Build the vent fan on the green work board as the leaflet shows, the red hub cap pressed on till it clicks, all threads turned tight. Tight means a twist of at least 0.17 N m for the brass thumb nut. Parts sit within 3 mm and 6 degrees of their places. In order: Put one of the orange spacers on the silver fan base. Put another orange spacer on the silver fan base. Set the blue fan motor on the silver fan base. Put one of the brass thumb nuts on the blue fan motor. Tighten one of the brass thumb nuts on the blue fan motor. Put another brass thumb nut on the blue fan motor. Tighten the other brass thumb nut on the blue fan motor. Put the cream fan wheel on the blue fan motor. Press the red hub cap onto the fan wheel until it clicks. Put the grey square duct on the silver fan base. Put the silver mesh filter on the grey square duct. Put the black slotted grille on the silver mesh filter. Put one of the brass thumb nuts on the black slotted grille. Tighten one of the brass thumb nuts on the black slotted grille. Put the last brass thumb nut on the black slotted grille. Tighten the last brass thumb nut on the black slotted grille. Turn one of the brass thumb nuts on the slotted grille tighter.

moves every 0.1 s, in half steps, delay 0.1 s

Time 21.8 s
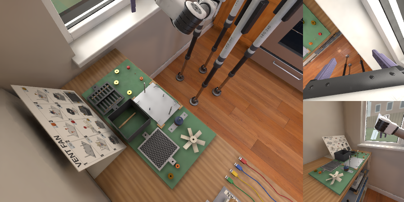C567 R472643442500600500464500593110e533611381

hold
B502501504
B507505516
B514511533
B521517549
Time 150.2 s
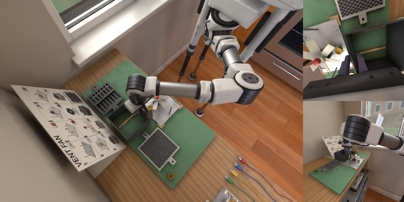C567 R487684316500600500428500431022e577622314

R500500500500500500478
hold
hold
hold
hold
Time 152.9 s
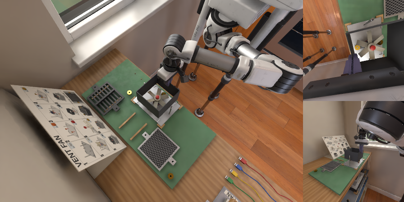C567 R520673344501600494431497428002e605616321

R500528500
R500514500
hold
hold
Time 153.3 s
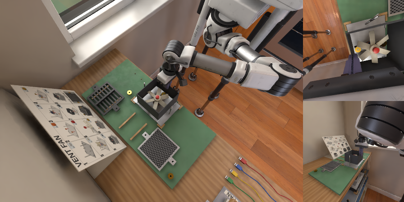C567 R520677344501600494431497428002e605618320

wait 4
R500506500498500501500
R498512501
R497514503498500501500
R495510504499500502500
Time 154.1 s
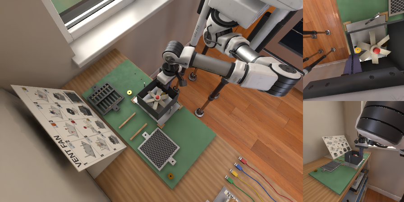C567 R520679344501600494431496428002e605618320

R497506503499500504500
R500504500502500506500
R502504499504500505500
R502504499506500505500
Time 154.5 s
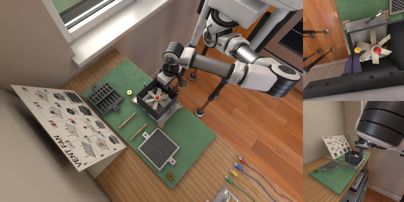C567 R519680344498600494431495428002e606620320

R504502501505500503500
R507500502504500501500
R504500501504500499500
R502500499505500496500
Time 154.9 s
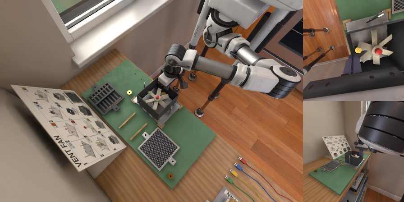C567 R520681344497600497431496428002e608621320

R499502498507500494500
R497502497505500494500
hold
hold
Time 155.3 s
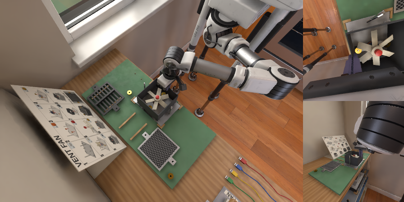C567 R520681344500600500431500428002e606622319

R500500500500500500500
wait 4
R500500500500500500512
hold
hold
hold
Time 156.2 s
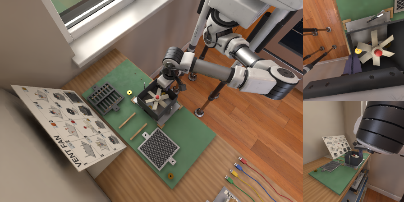C567 R520681344500600500431500428012e606622319

hold
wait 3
R500488500
R499472498
R494446487
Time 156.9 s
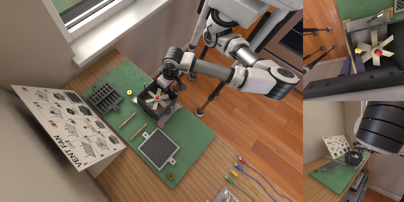C567 R520680344500600500431500428014e606621319

R487432470500500500524
R471446436
R453476405
R443502385502500499500
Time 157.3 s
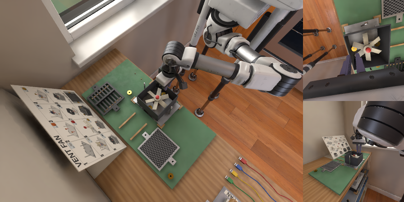C567 R516669335500600500431500428014e603619319

R444514381
R444518381
R442520381
R442524381
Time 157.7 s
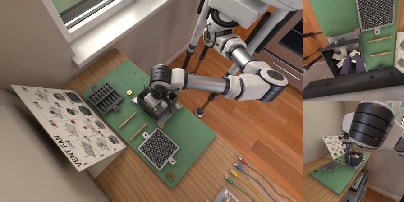C567 R504671311501600502431502428018e592623315

R446534387
R460562414
R473588445
R488590474
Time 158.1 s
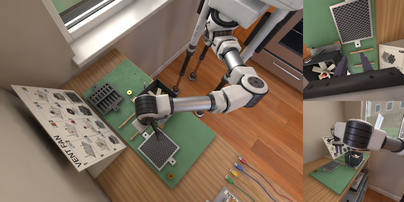C567 R495680292501600502431502428038e581630312

R495572491
R500548500
R500532500
R500516500
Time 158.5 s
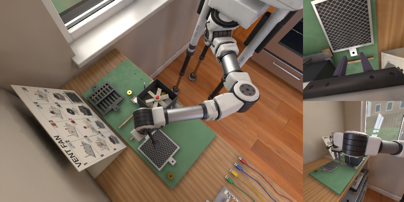C567 R494693290501600501431501428038e581635311

hold
hold
R500500500
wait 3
R500510500
